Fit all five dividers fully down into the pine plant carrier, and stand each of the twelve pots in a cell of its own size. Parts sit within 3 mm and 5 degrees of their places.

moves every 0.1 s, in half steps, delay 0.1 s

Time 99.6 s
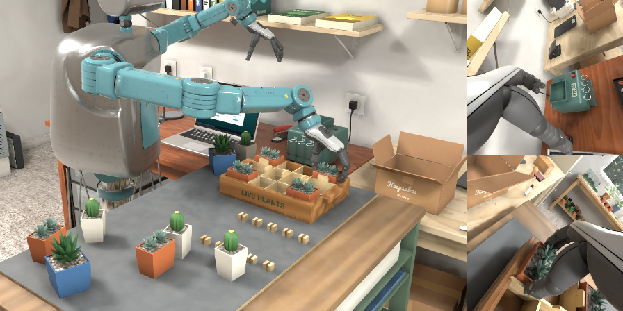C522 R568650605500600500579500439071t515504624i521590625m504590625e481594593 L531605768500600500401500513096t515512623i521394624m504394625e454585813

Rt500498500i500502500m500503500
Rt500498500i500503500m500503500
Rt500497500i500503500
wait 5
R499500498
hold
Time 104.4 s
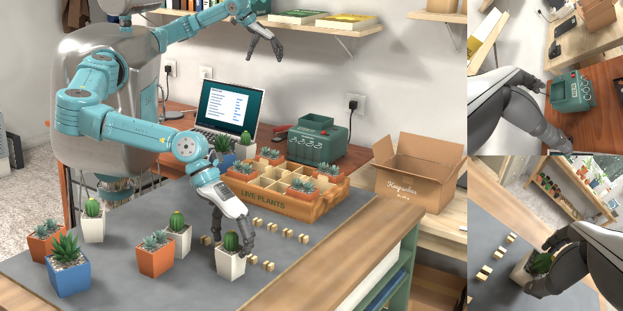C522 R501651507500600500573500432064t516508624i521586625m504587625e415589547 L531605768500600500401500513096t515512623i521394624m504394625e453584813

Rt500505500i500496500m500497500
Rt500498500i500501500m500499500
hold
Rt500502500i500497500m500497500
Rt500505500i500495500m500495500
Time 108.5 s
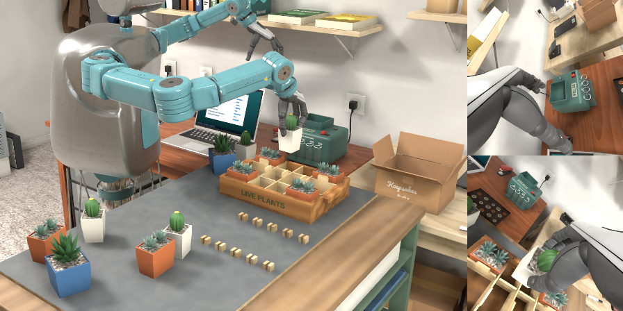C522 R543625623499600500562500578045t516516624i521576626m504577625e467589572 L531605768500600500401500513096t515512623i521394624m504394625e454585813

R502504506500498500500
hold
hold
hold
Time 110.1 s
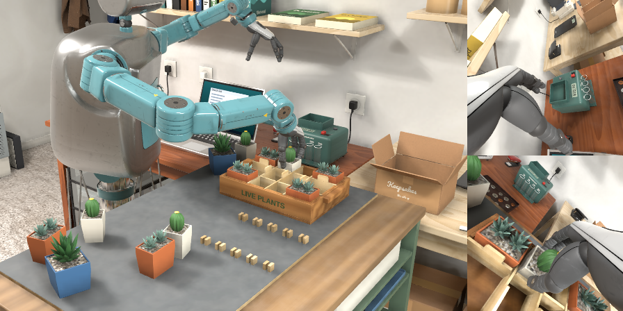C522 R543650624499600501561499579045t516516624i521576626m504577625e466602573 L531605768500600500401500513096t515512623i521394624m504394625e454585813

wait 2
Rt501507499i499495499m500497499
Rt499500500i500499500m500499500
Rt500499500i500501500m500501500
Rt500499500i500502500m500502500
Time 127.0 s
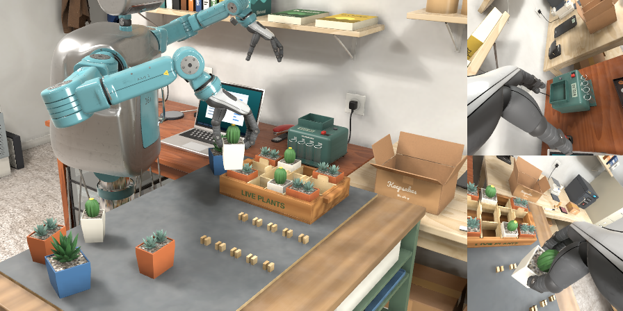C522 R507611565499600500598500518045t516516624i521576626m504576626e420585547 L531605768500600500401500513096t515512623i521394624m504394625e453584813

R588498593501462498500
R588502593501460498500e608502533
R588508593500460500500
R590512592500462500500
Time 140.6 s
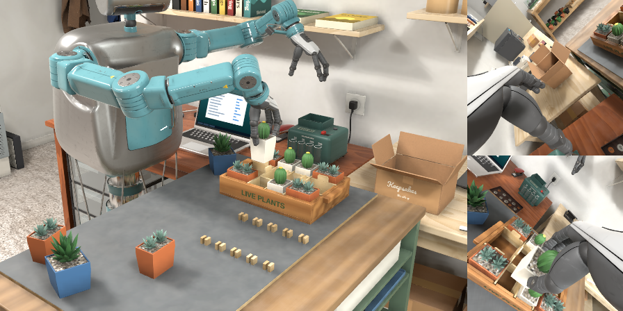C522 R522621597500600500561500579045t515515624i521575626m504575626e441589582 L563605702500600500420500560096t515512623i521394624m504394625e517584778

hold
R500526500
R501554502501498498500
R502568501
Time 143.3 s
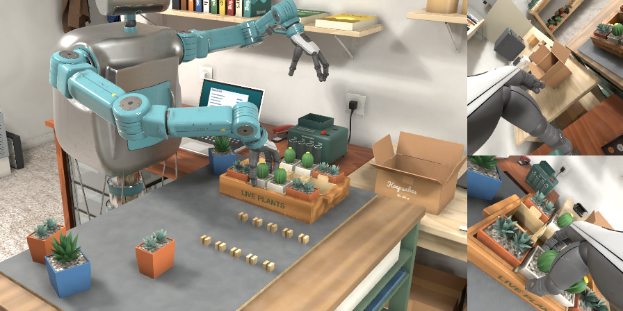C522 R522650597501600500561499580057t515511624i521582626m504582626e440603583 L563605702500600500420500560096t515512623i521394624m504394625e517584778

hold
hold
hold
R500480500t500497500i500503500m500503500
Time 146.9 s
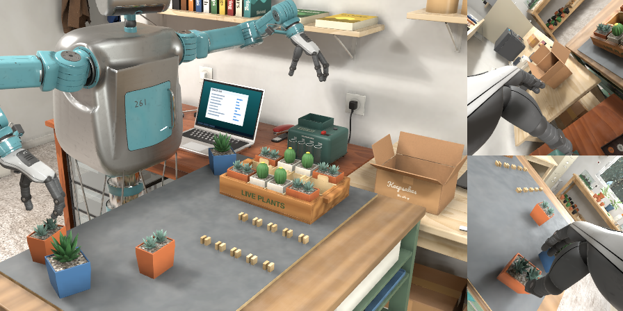C522 R397637524501600500593499462061t515509625i521585626m504585626e329578585 L563605702500600500420500560096t515512623i521394624m504394625e517584778

hold
R502500499
hold
R502500499
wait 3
R499520502501500502500
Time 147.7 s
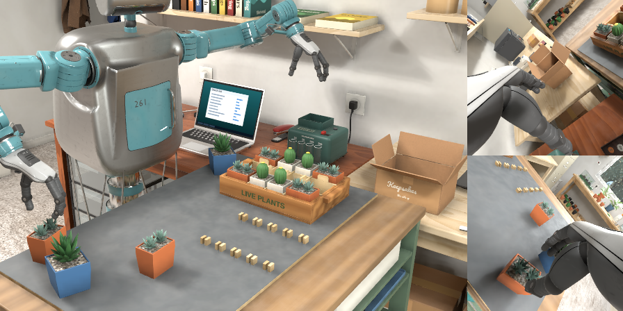C522 R398637524501600500593499462061t515509625i521585626m504585626e330578585 L563605702500600500420500560096t515512623i521394624m504394625e517584778

R497540503
R498552501
R500552500
R500544500
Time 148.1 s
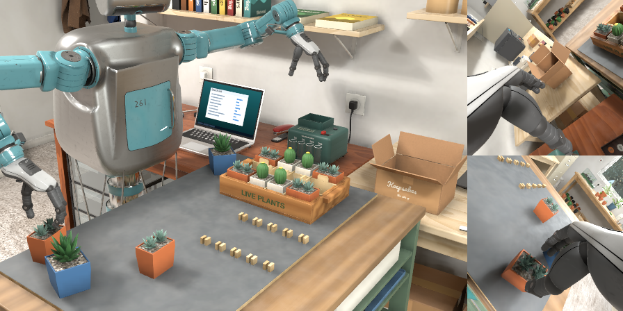C522 R397645524500600500593500462061t515509625i521585626m504585626e331579583 L563605702500600500420500560096t515512623i521394624m504394625e517584778

R500532500
R500516500
hold
hold
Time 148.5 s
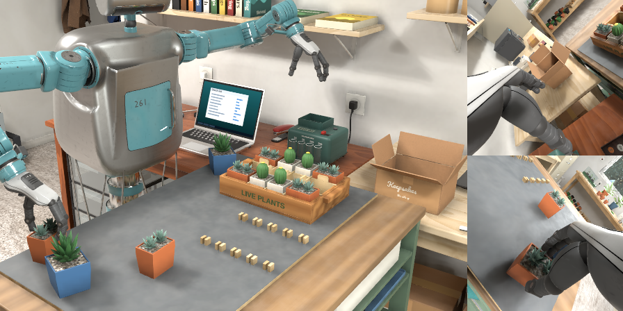C522 R398651524500600500593500462061t515509625i521585626m504585626e331580583 L563605702500600500420500560096t515512623i521394624m504394625e517584778

Rt500503500i500499500m500497500
Rt500505500i500497500m500495500
Ri500496500m500495500
Rt500504500i500496500m500494500
Rt500504500i500496500m500494500
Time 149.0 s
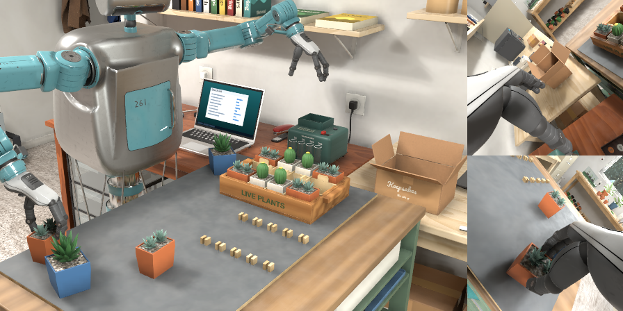C522 R398651524500600500593500462052t515514625i521581626m504579626e331580583 L563605702500600500420500560096t515512623i521394624m504394625e517584778

Rt500504500i500495500m500494500
Rt500499500i500495500m500500499
Ri500494500
Rt500503499i500498499m500497499
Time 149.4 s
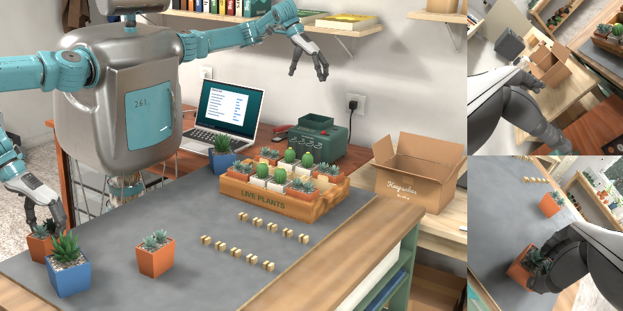C522 R398651524500600500593500462049t515513625i521576626m504577625e331580583 L563605702500600500420500560096t515512623i521394624m504394625e517584778

Rt500510499i500496499m500495499
Rt501515498i500494498m500494499
Rt501515498i500492499
R500498500m501494499
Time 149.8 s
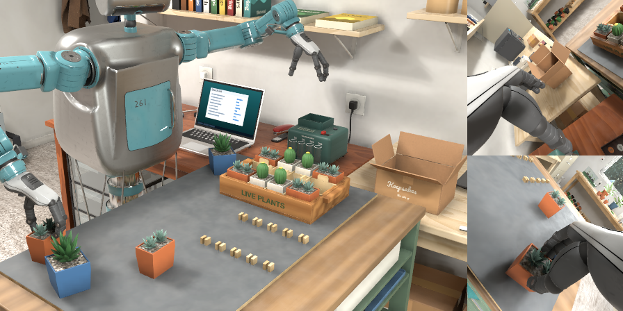C522 R397651524500600500593500462046t516515624i521576625m504576625e331580583 L563605702500600500420500560096t515512623i521394624m504394625e517584778

R500488500
R502472499
R505450503
R511430507500502500500
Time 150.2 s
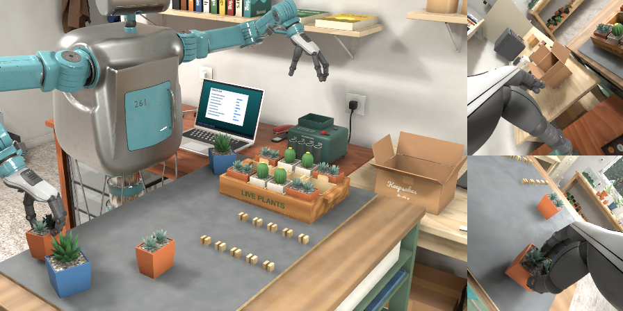C522 R398645524500600500593500462045t516515624i521576625m504576625e330579584 L563605702500600500420500560096t515512623i521394624m504394625e517584778

R525408513
R542394521500502500500
R560396532500502500500
R577406542500504500500
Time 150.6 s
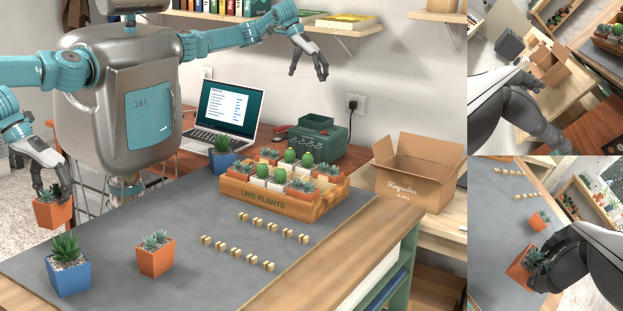C522 R406625528500600500592500461045t516515624i521576625m504576625e330576584 L563605702500600500420500560096t515512623i521394624m504394625e517584778

R591422548500506500500e533518463
R601436553500506500500
R606450556502506499500
R609462559502506499500
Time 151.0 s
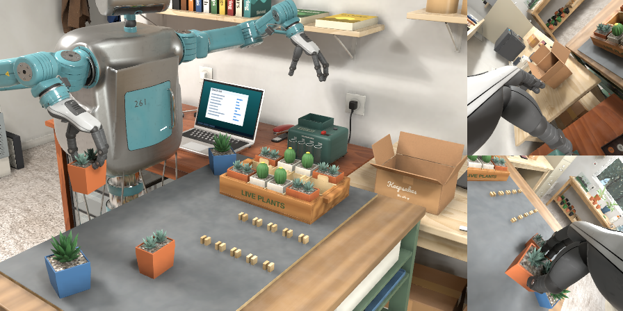C522 R427611539499600500590501457045t516515624i521576625m504576625e340581574 L563605702500600500420500560096t515512623i521394624m504394625e517584778

R614470560500506500500
R614478562500506500500
R616486561499506498500e624528453
R616492561499506498500
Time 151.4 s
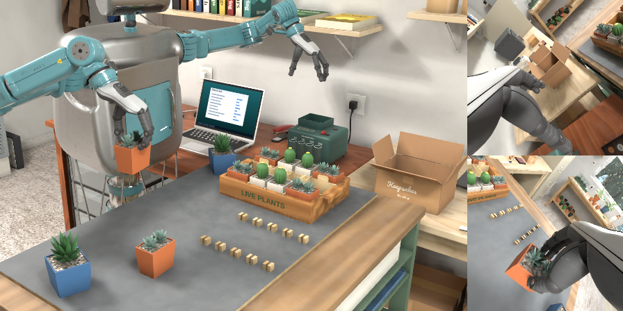C522 R451606552499600500588501453045t516515624i521576625m504576625e364589562 L563605702500600500420500560096t515512623i521394624m504394625e517584778

R615496564500506500500
R615502564502506499500
R617504563499506498500
R616508561499506498500
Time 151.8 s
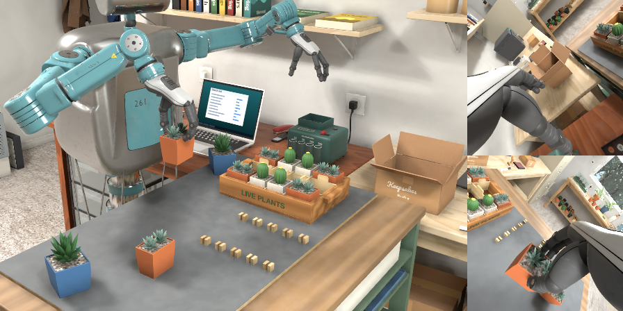C522 R475606565499600500586501449045t516515624i521576625m504576625e392592559 L563605702500600500420500560096t515512623i521394624m504394625e517584778

R614512562500506500500
R614514562500506500500e616494532
R615516564499504498500e608492541
R614520562499504498500e605494550
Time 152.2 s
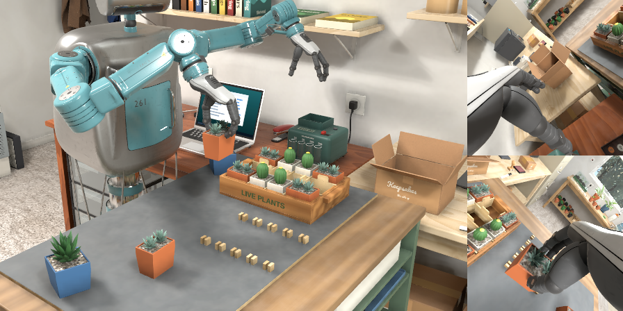C522 R500609577499600500584501445045t516515624i521576625m504576625e418591565 L563605702500600500420500560096t515512623i521394624m504394625e517584778

R614522562499506498500e602496561
R614524562499506498500e598494571
R612526561499506498500e592492579
R609530559e586490585
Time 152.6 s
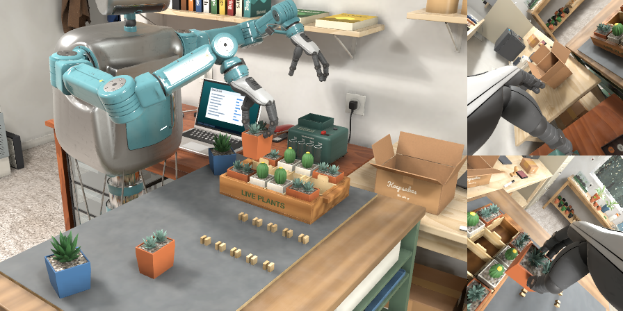C522 R524614590499600500581501441045t516515624i521576625m504576625e439589580 L563605702500600500420500560096t515512623i521394624m504394625e517584778

R599528552499504498500
R584526544499504498500
R562520534e543482568
R544514522501502498500e527476548
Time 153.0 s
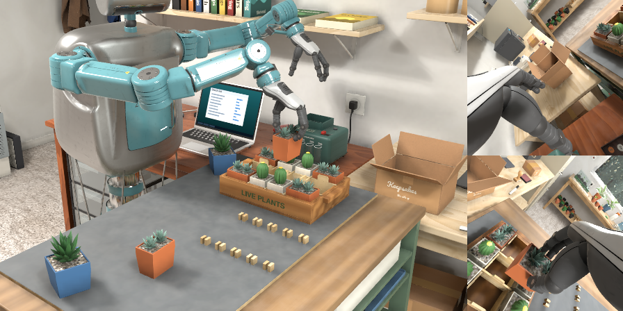C522 R542620600499600500579501439045t516515624i521576625m504576625e453587598 L563605702500600500420500560096t515512623i521394624m504394625e517584778

R523506508e511486524
Re504496507
hold
hold
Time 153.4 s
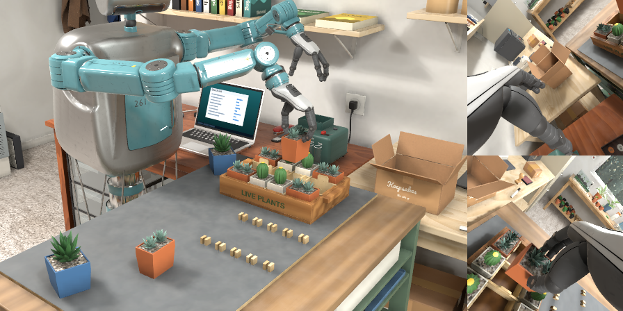C522 R545620601500600500579500439045t516515624i521576625m504576625e454585601 L563604702500600500420500560096t515512623i521394624m504394625e517584778

R500500500
hold
R501512502498500501500
R501534502496498501500e499508496
R501552502e498510494
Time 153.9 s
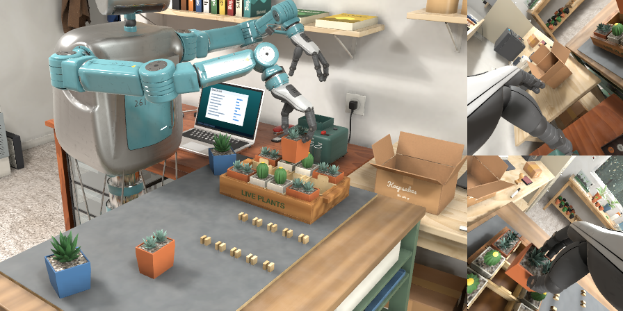C522 R545623601499600499579500439045t516515624i521576625m504576625e454586601 L563605702500600500420500560096t515512623i521394624m504394625e517584778

R500556500498498501500e496510493
R500556500e497514497
R500556500
R500552500
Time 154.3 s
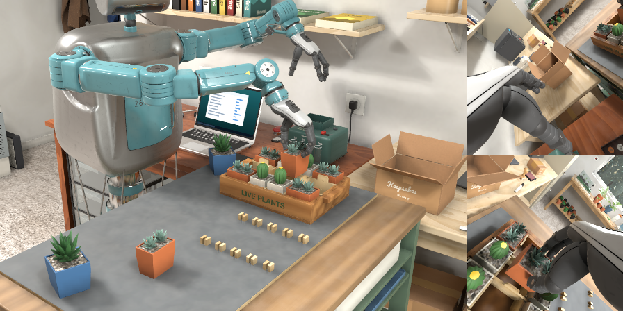C522 R545634601499600498580499440045t516515624i521576625m504576625e454589600 L563605702500600500420500560096t515512623i521394624m504394625e517584778

R500548500
R500540500
R500534500t502514498m500493498
R500524500
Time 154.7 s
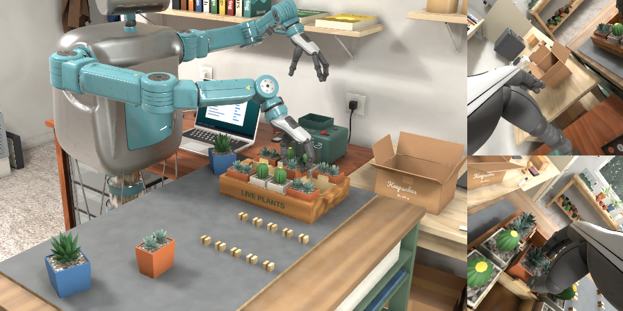C522 R545644601499600498580499440045t516515624i521576625m504576625e454594601 L563605702500600500420500560096t515512623i521394624m504394625e517584778

hold
hold
hold
hold
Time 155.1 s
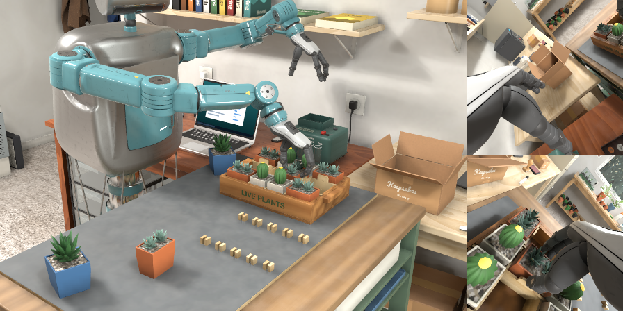C522 R545646601499600498580499440045t517515624i521575625m504575625e454595601 L563605702500600500420500560096t515512623i521394624m504394625e517584778

Rt500510499i500494499m500495499
Rt500503500i500498500m500498500
Rt500499500i500501500m500501500
R498500501t500499500i500502500m500502500
Rt500499500i500502500m500502500
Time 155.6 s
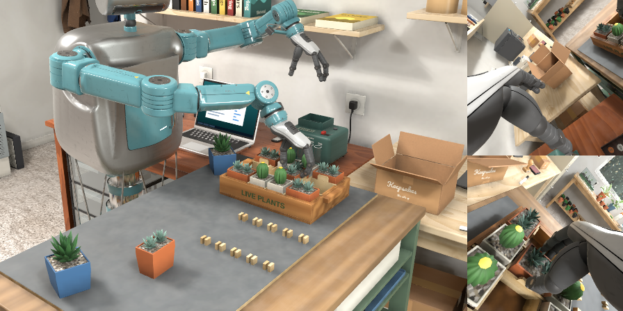C522 R545646601499600498580499440048t517513624i521577625m504576625e454595601 L563605702500600500420500560096t515512623i521394624m504394625e517584778

Rt500497500i500505500m500505500
Rt500498500
hold
Rt499500500m500502500
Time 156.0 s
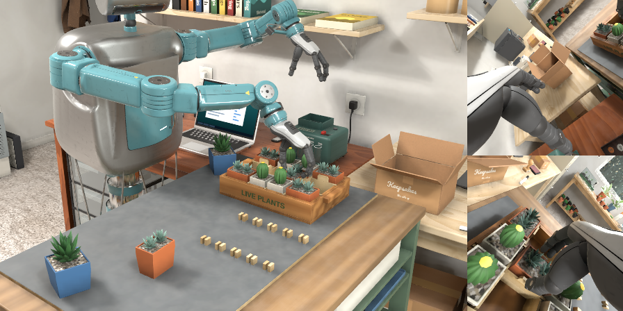C522 R545646601499600498580499440055t517511624i521581625m504581625e454595600 L563605702500600500420500560096t515512623i521394624m504394625e517584778

R500496500
R500492500
Rt499500500
hold
hold
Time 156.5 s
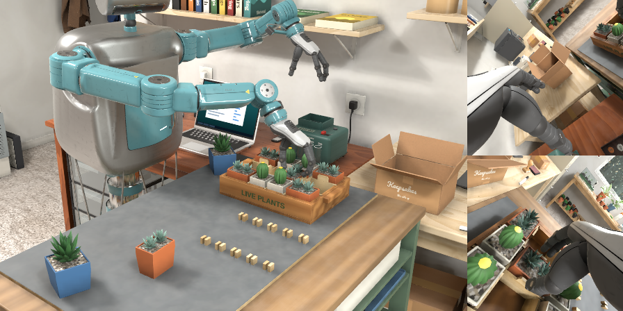C522 R545645601499600498580499440056t516511624i521582625m504582625e454594600 L563605702500600500420500560096t515512623i521394624m504394625e517584778

R500478500t499497500i500504500m500504500
R499454498
R491428490
R479414479t500499500e483452465
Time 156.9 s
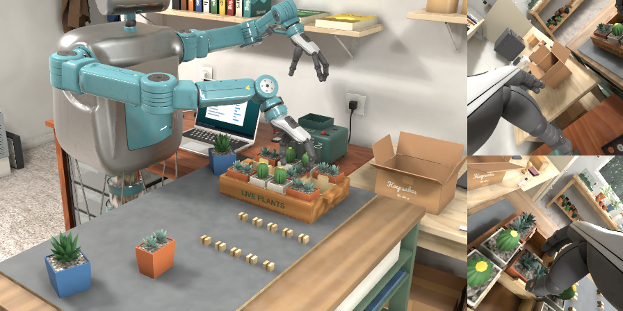C522 R545639601499600498580499440061t515509624i521585626m504585625e453590599 L563605702500600500420500560096t515512623i521394624m504394625e517584778

R460408458e468450443
R441416436e448458424
R425440418500498500500e428474411
R416464408
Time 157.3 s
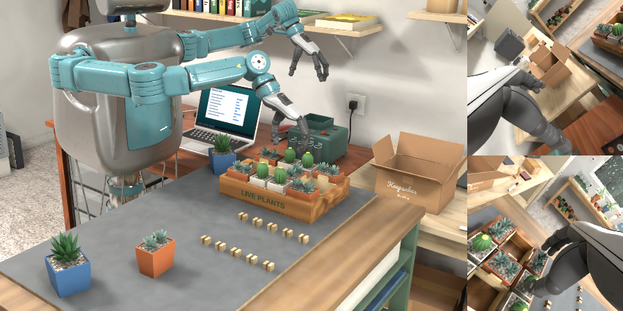C522 R535621591500600498580499440062t515508624i521585625m504586625e443582584 L563605702500600500420500560096t515512623i521394624m504394625e517584778

R411486403
R409500404502498501500
R411510403e403512435
R411516403e402512446
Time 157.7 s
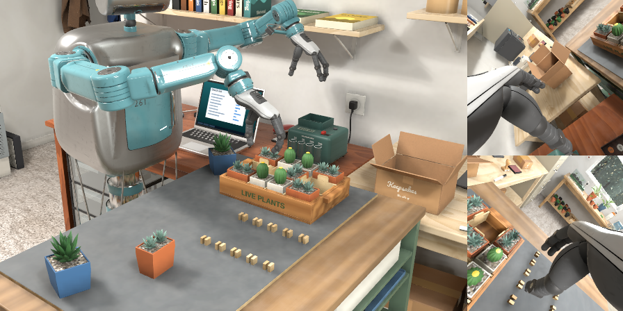C522 R516619571500600498581499441062t515508624i521585625m504586625e423583568 L563605702500600500420500560096t515512623i521394624m504394625e517584778

R411522403e403514456
R413526403500498500500e402516465
R413530405
R411532405
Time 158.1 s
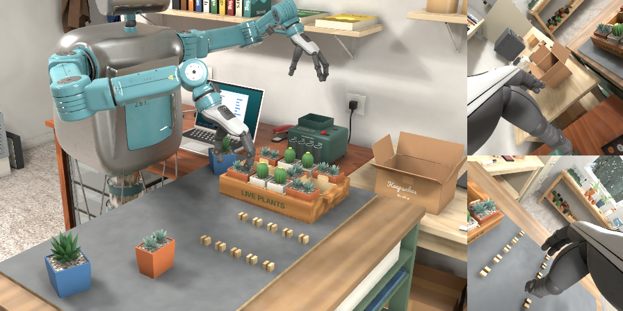C522 R497623551500600498581499442062t515508624i521585625m504586625e402587560 L563605702500600500420500560096t515512623i521394624m504394625e517584778

R414532407502498501500
R414534407
R414534407
R414532409500500500500e435504500
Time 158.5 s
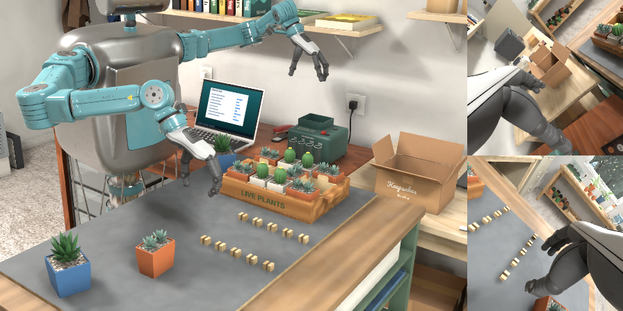C522 R478631531500600500582500443062t515508624i521585625m504586625e385590558 L563605702500600500420500560096t515512623i521394624m504394625e517584778

R423526417e449500503
R435520428500498500500
R451512448
R466506464
